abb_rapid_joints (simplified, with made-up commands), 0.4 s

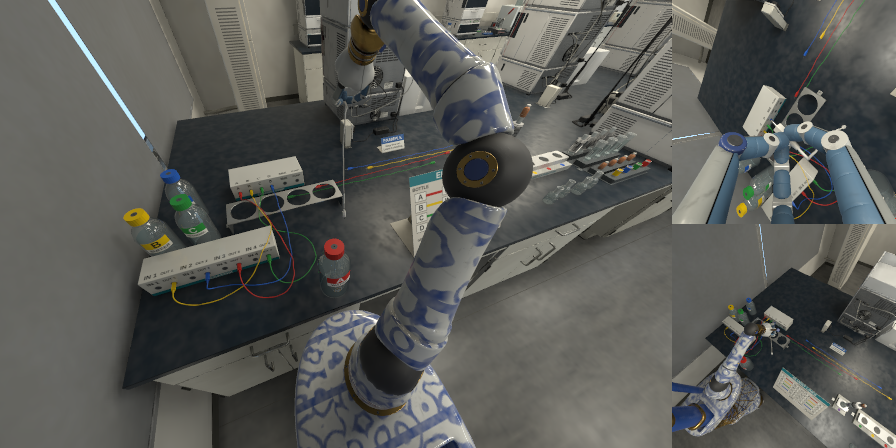R joints 63 30 83 63 -37 73 -174, 618 -126 485, 61 -1 -79, -79 0 -61, 0, tips 0 -2 138, 10 3 144, -10 3 143. Torso joints 496. Base. Camera 13 124 717, 62 -23 -75, -35 -94 0
MoveAbsJ [63.1,30.2,82.9,62.7,-36.8,72.6,-173.6], v10, fine, tool0;
g_MoveTo 0.0;
Set_thumb [0.0,-2.0,138.4];
Set_index [10.2,2.6,143.5];
Set_middle [-10.4,2.6,143.4];
Set_torso [495.6];
Set_base [0.0,0.0,0.0];

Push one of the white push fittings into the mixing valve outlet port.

g_MoveTo 23.3;
Set_thumb [0.0,11.7,128.6];
Set_index [-20.8,-11.8,116.0];
Set_middle [20.5,-11.8,116.0];
Set_base [0.0,0.2,0.0];
